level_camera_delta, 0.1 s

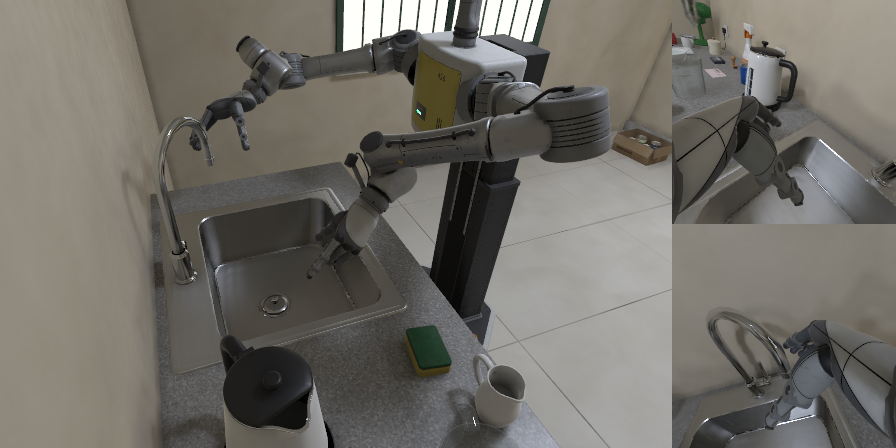R -274 475 948, -5 65 -76, -100 0 7, 104, tips 9 -10 133, 25 112 135, 7 113 135, -11 113 131. L -39 588 681, -71 70 4, 6 0 100, 73, tips 9 10 133, 16 -112 134, 7 -47 80, -11 -44 71. Camera 1641, 0 60 80, 100 -1 0

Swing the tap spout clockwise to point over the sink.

R500503492500500501500t500500500 L513491484500504501499t500500500i500500500m500500500r500500499
